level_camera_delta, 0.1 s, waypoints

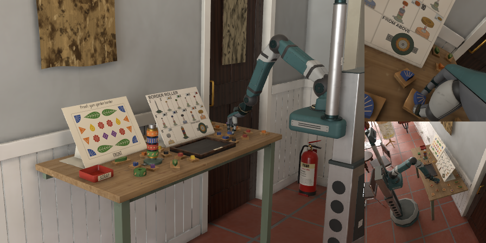R 283 641 2523, -14 99 -7, -47 0 88, 10, tips 15 28 125, 16 63 125, 6 44 72. Base. Camera 674, 0 23 97, 100 0 0

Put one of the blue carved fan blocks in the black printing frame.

R489474494500500500490t500503499i500497499m500500498
